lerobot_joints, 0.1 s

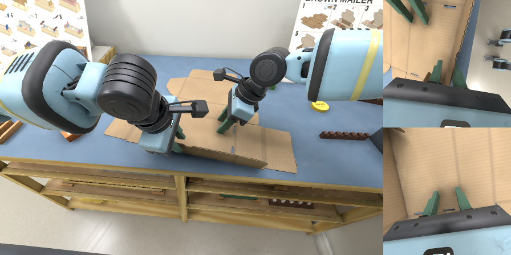R joints 136 26 -115 93 115 -53 -29, 549 -57 897, 4 37 -93, 100 -9 1, 39. L joints 118 34 -83 124 77 -81 -10, 444 58 933, 26 -25 -93, -95 14 -30, 24. Torso joints 368. Base. Camera 204 5 1267, 66 6 -75, 8 -100 0
{"right_j1.pos": 136.4, "right_j2.pos": 26.3, "right_j3.pos": -115.0, "right_j4.pos": 92.5, "right_j5.pos": 115.3, "right_j6.pos": -53.0, "right_j7.pos": -29.1, "right_grip.pos": 36, "left_j1.pos": 118.1, "left_j2.pos": 34.4, "left_j3.pos": -82.9, "left_j4.pos": 124.5, "left_j5.pos": 77.3, "left_j6.pos": -81.5, "left_j7.pos": -9.6, "left_grip.pos": 22, "t1.pos": 368.4, "forward.pos": 0.0, "left.pos": 0.0, "turn_left.pos": 0.0}

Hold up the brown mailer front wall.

{"right_j1.pos": 135.5, "right_j2.pos": 26.0, "right_j3.pos": -115.9, "right_j4.pos": 92.4, "right_j5.pos": 114.3, "right_j6.pos": -52.4, "right_j7.pos": -29.2, "right_grip.pos": 36, "left_j1.pos": 111.7, "left_j2.pos": 44.8, "left_j3.pos": -78.7, "left_j4.pos": 127.3, "left_j5.pos": 79.9, "left_j6.pos": -70.1, "left_j7.pos": -18.8, "left_grip.pos": 16, "t1.pos": 367.8, "forward.pos": 0.0, "left.pos": 0.0, "turn_left.pos": 0.0}
